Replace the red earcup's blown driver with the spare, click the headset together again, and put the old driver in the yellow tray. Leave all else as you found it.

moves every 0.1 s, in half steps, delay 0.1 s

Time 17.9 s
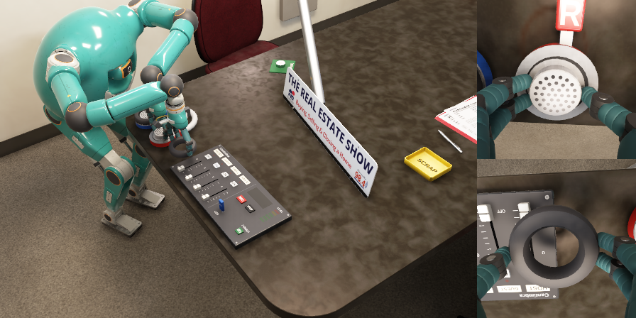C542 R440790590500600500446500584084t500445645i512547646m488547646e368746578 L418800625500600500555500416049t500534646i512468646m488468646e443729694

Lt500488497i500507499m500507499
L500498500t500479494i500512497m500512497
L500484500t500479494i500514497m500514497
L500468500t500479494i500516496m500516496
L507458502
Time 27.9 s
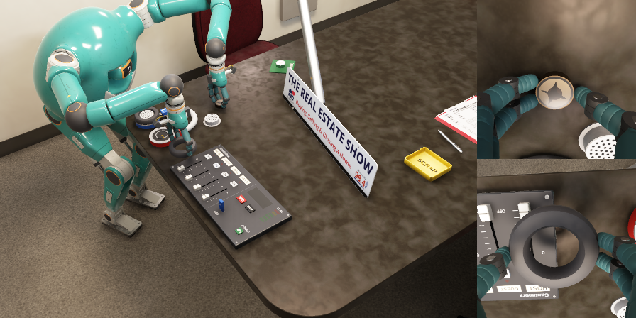C542 R440790590500600500446500584084t500445645i512547646m488547646e368746578 L470804675500600500555500416039t500528645i512472647m488472647e470730748

L509456508
L516454518
L530470531e497484530
L545488545e498490540
L558498562
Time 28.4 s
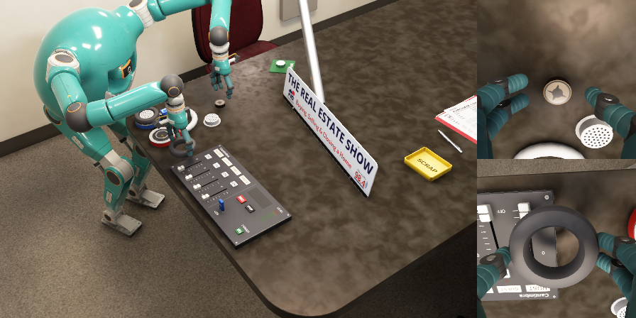C542 R439790590500600500446500584084t500445645i512547646m488547646e368746578 L476795682500600500555500416059t500539645i512463647m488463647e469726755

L568500571
L573500576
L575500575
L573500576
L573500576
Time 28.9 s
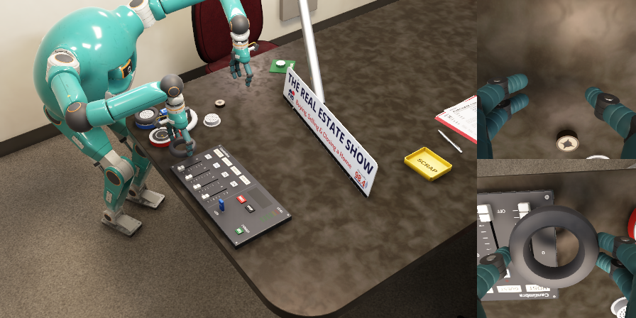C542 R440790590500600500446500584084t500445645i512547646m488547646e368746578 L496795703500600500555500416059t500539645i512462647m488463647e467728771

L573500576e491500534
L573500576
L573500574
L573502576
L572500572
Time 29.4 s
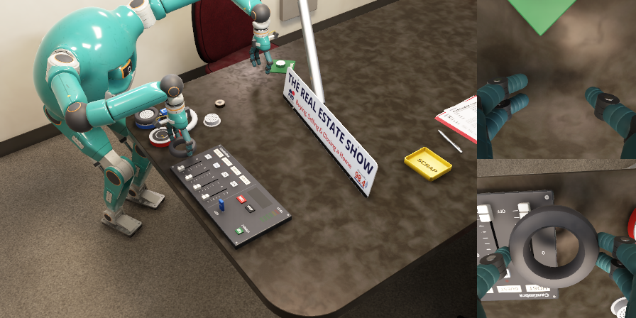C542 R440790590500600500446500584084t500445645i512547646m488547646e368746578 L518795726499600500555500416059t500539645i512462647m488463647e466730778

L567500570
L555500558
L546500547
L533500532
L521500521
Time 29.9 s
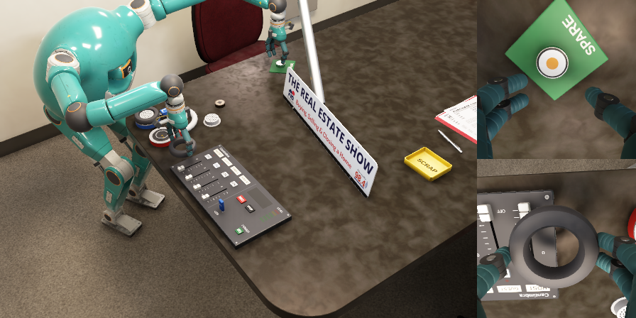C542 R440790590500600500446500584084t500445645i512547646m488547646e368746578 L530795739499600500555500416059t500539645i512462647m488463647e467733777

L509500510
L503500503
hold
hold
L502510501t500496500i500504500m500504500
L504522505t500495500i500505500m500505500
